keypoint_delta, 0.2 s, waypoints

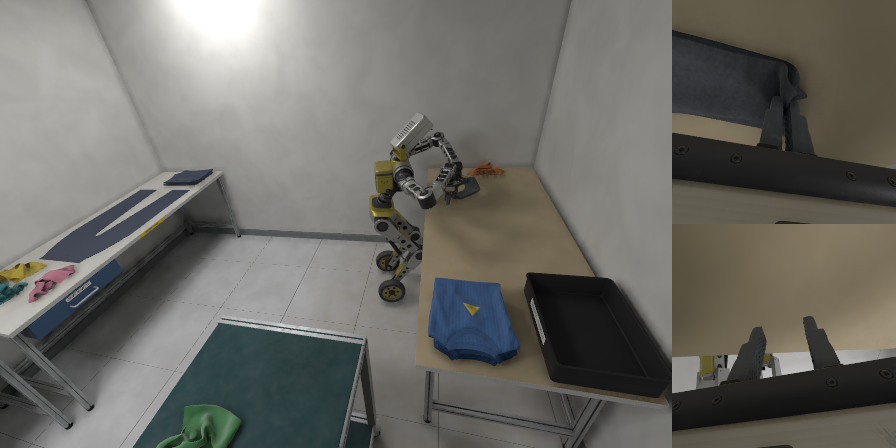R 546 982 1662, 0 100 0, -9 0 -100, 42. L 677 1090 1913, 0 100 0, -90 0 -44, 5. Base. Camera 1913, -7 54 84, 99 13 0

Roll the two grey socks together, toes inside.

R500500500 L506492503491499495483501491
